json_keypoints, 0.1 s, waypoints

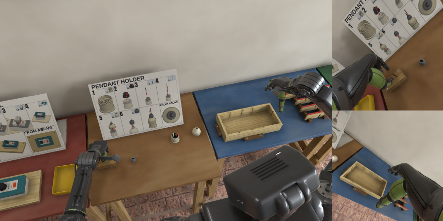R 473 -296 290, 0 0 -100, 100 0 0, 96, tips 15 -12 123, 21 106 124, 4 106 125, -13 107 122, -28 104 102. L 500 442 80, 7 -1 -100, -98 18 -7, 14, tips 15 -27 124, 15 -67 125, 7 -44 74, -10 -40 66, -21 -39 60. Base. Camera -99 252 1137, 59 -10 -80, -22 -97 -4
{"right": {"points": [473.2, -296.4, 409.7, 415.0, -296.4, 289.8, 531.0, -296.4, 289.5], "thumb": [14.9, -12.0, 123.1], "index": [21.1, 105.6, 124.2], "middle": [3.9, 106.3, 125.3], "ring": [-12.5, 106.7, 121.6], "little": [-28.2, 104.3, 102.2]}, "left": {"points": [491.2, 443.8, 200.0, 483.6, 445.0, 79.1, 516.4, 438.9, 81.6], "thumb": [14.7, -26.7, 124.3], "index": [14.9, -66.9, 124.9], "middle": [6.7, -43.6, 73.6], "ring": [-10.3, -40.4, 65.8], "little": [-21.4, -39.1, 59.7]}, "base": [0.0, 0.0, 0.000]}

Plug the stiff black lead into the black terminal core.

{"right": {"points": [472.9, -296.6, 409.7, 414.8, -296.5, 289.7, 530.8, -296.6, 289.6]}, "left": {"points": [490.7, 441.8, 194.0, 485.2, 442.7, 73.2, 513.9, 437.4, 75.4], "thumb": [14.7, -31.7, 124.3], "index": [14.9, -63.9, 124.9], "middle": [6.6, -43.7, 73.8], "ring": [-10.4, -40.4, 65.0], "little": [-21.1, -39.1, 59.8]}, "base": [-0.2, 0.0, 0.000]}
